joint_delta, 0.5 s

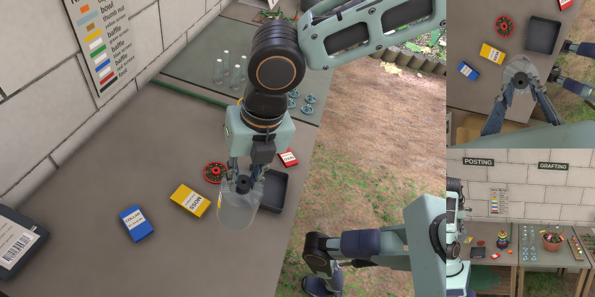R joints 18 20 23 108 -9 54 73, 477 9 215, 0 0 -100, -89 -45 0, 33. Torso joints 313. Base. Camera 468 301 666, 13 -62 -78, -95 -30 8

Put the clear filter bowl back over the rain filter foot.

R615500478381515618239490 B500500500
